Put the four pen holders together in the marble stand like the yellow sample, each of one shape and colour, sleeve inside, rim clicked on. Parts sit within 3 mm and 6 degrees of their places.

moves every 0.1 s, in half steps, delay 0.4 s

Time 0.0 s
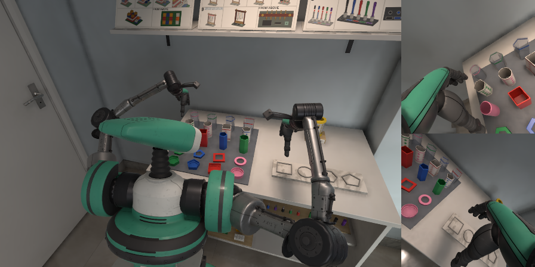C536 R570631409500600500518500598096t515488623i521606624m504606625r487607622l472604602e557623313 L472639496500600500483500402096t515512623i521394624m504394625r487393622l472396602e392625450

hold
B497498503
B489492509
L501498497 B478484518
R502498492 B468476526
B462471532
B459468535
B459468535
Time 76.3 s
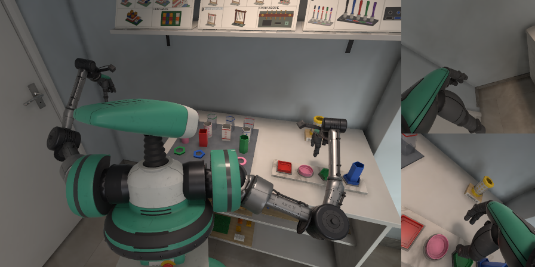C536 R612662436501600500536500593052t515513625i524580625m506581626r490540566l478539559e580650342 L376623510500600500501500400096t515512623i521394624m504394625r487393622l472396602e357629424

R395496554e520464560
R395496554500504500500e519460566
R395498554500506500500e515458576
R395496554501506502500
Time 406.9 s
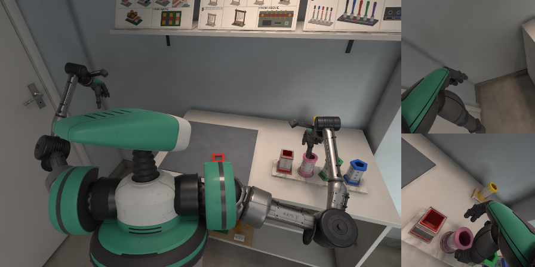C536 R601656431500600500532500595071t514504624i526590627m506589626r490541565l478540559e579643333 L372623497500600500500500400096t515512623i521394624m504394625r487393622l472396602e353629411

R397526531500492503500
R396524529498490501500
R395524530500490500500e510484543
R396524532501490502500e509484551
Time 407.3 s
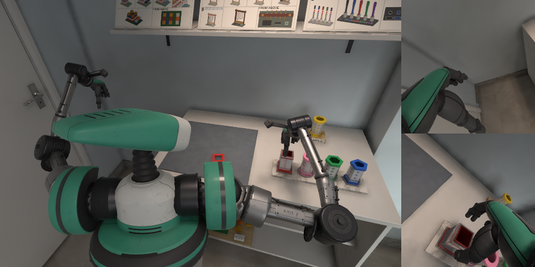C536 R580660438500600500527500596071t515503624i524589625m506589626r490540566l478539560e580642335 L372623497500600500500500400096t515512623i521394624m504394625r487393622l472396602e353629411

R396524532501490502500e508480560
R397522531501490502500
R396524529500490500500
R397526531500490500500
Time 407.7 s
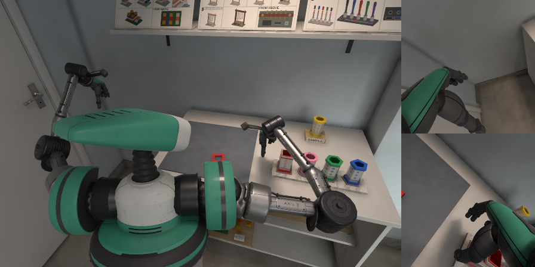C536 R559666445500600500521500598070t515504624i524589625m506589625r490540566l479539559e582638342 L372623497500600500500500400096t515512623i521394624m504394625r487393622l472396602e353629411

R396526532501490502500
R399528529500492503500
R407534526498492501500e477474591
R424540523500492500500e478480573
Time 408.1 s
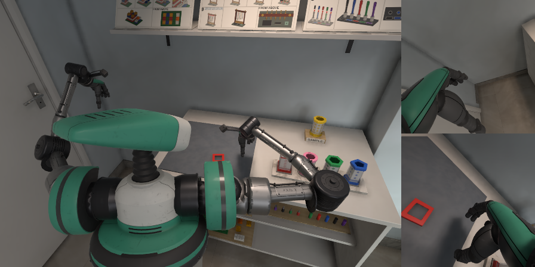C536 R537670452500600500514500599070t515504624i524589625m506589625r490540566l479539559e583633356 L372623497500600500500500400096t515512623i521394624m504394625r487393622l472396602e353629411

R453538514
R478532504
hold
R500504500
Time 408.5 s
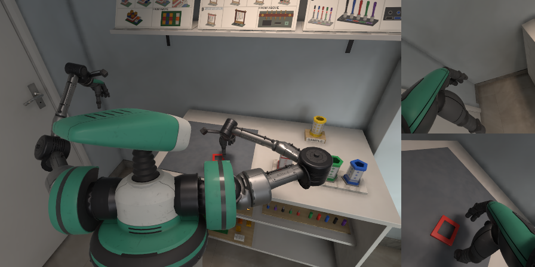C536 R517677458500600499508501600070t515504624i524589625m506589625r490540566l479539559e580628376 L372623497500600500500500400096t515512623i521394624m504394625r487393622l472396602e353629411

hold
hold
R499514498500502500500
R498530497500504500500
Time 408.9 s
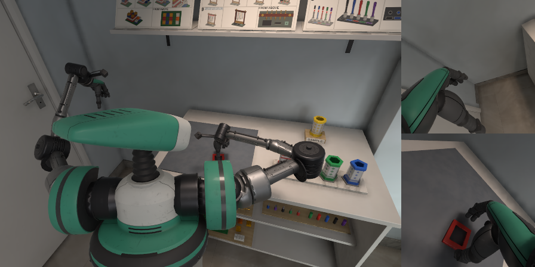C536 R513683460500600500507500600070t515504624i524589625m506589625r490540566l479539559e578627382 L372623497500600500500500400096t515512623i521394624m504394625r487393622l472396602e353629411

R499538496
R500532497
R499520498
hold
Rm500501501
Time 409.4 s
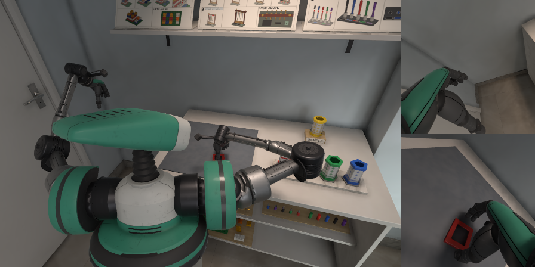C536 R512686460500600500508500600070t515504624i524589625m506589625r490540566l479539559e578627383 L372623497500600500500500400096t515512623i521394624m504394625r487393622l472396602e353629411

Rt500504500i500497500m500497501
Rt500506500i500495500m500495501
Rt500506500i500495500
Rt500506500i500495500m500495500
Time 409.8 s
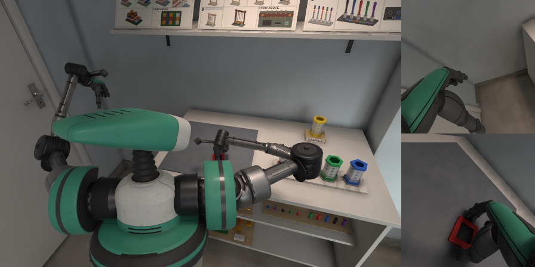C536 R512690459500600500509500600070t515504624i524589625m506589625r490540566l479539559e578629383 L372623497500600500500500400096t515512623i521394624m504394625r487393622l472396602e353629411

R500504497t500505500i500495500
Rt500505500i500495500
Rt500500501i500499500m501500500
Rt500507500i500497500m500497500r500500499
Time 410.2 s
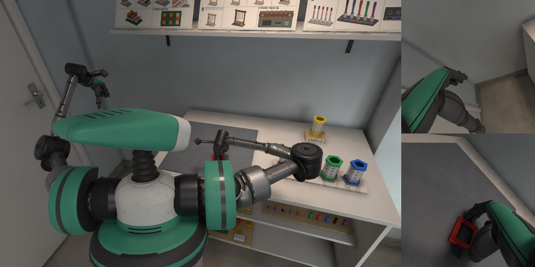C536 R512690460500600501509499600062t515509624i524585625m506588625r490540566l479539559e578629383 L372623497500600500500500400096t515512623i521394624m504394625r487393622l472396602e353629411

Rt501513499i499494500m500493500r500500497l500500498
Rt501518498i499491499m500491499l501500497
Rt501516498m500491499r500500497
Rt501517498i499487499m500492499r500500497l501501497
R502502499r500500497
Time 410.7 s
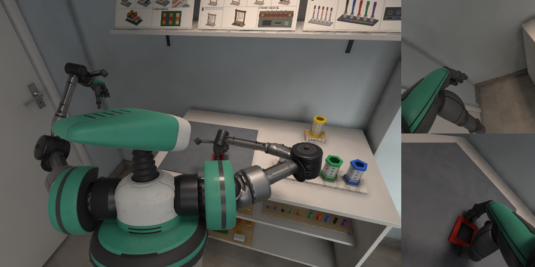C536 R512690460500600500509500600059t515511625i524582625m506588625r490540566l479539559e578629383 L372623497500600500500500400096t515512623i521394624m504394625r487393622l472396602e353629411

R503494498t502517498r500500497l500500498
R508482497r500500497l500500498
R524476495500504500500
R543478487500506500500t502518497m500495499r500501497l500501498
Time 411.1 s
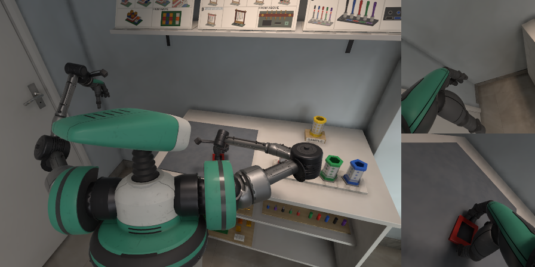C536 R512690459500600500508500600054t515514624i524583625m506584625r490540562l479539556e578629383 L372623497500600500500500400096t515512623i521394624m504394625r487393622l472396602e353629411

R561486481500510500500
R570492479500512500500
R574496481500512500500r500501499l500501499
R574496481500510500500
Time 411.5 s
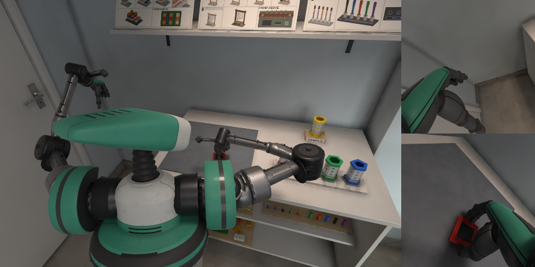C536 R514687459500600500509500600054t515513624i524582626m506583625r490540559l479540553e579628381 L372623498500600500500500400096t515512623i521394624m504394625r487393622l472396602e353629411

R573492480500512500500
R570484479499512498500r499501499l500501499
R568472481499510498500e501516442
R565462483500508500500e497520450
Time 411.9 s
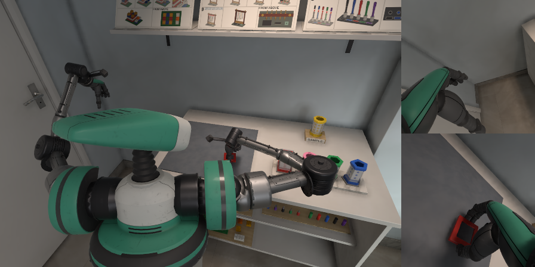C536 R528685455500600500517500599054t515513624i524582626m506583625r490541557l479541552e582631368 L372623497500600500500500400096t515512623i521394624m504394625r487393622l472396602e353629411

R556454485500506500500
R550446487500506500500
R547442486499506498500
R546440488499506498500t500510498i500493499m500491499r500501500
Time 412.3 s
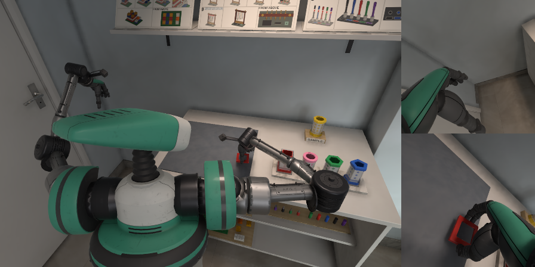C536 R543682450500600500525500597054t515513624i524582626m506583625r490542556l478542551e583634354 L372623497500600500500500400096t515512623i521394624m504394625r487393622l472396602e353629411

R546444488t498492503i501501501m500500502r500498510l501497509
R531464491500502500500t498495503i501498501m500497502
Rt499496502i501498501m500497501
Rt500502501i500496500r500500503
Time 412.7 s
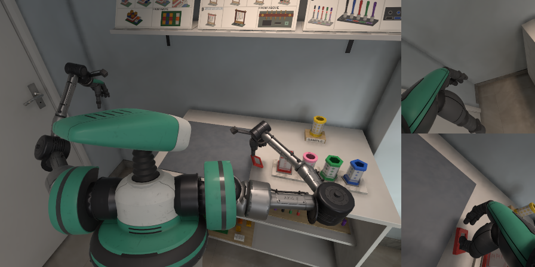C536 R554671447499600500529500596029t517530622i523570625m506578624r490542556l478542551e583637347 L372623497500600500500500400096t515512623i521394624m504394625r487393622l472396602e353629411

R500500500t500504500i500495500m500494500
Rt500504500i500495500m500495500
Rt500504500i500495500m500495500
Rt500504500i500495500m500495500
